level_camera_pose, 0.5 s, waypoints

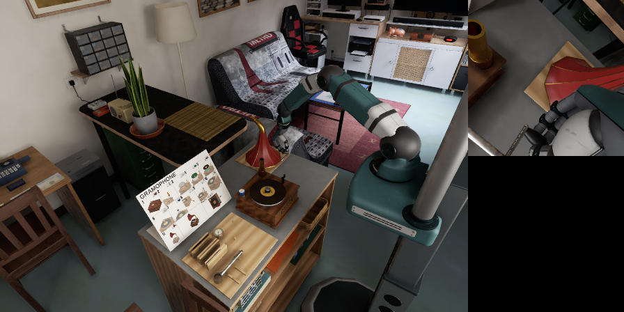R 207 918 1235, 42 84 -35, -62 55 57, 11, tips 15 34 124, 24 61 125, 6 59 125. Base. Camera 1107, -4 60 80, 100 7 0
R552730559542584465438555557011t500500500i500500500m500500500 B500500500

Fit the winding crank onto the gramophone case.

R552757559546580462438560551000t500516494i499492497m500491496
